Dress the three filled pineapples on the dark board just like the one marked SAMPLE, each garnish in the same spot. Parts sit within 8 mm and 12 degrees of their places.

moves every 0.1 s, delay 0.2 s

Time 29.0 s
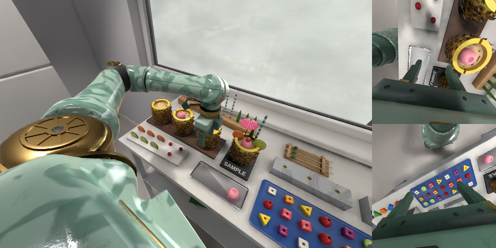C543 R586581241499600500437500578110e613526173 L520608333500600500559500581060e450548348 E552542

L524522459
L524522459499499500500
L524521459
L523521460
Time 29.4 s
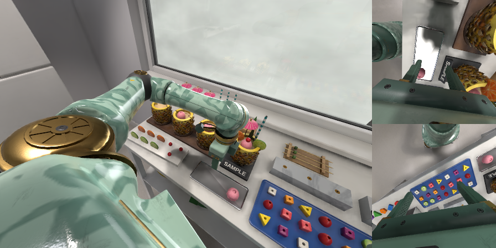C543 R586581241499600500437500578110e613526173 L531618315499600500558500581060e467554347 E552542

L522519464
L516515473
L510509483
L504504491
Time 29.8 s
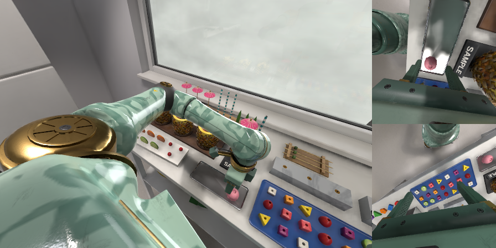C543 R586581241499600500437500578110e613526173 L539626301499600500558501581060e480560344 E552542

hold
hold
hold
hold
L499508502
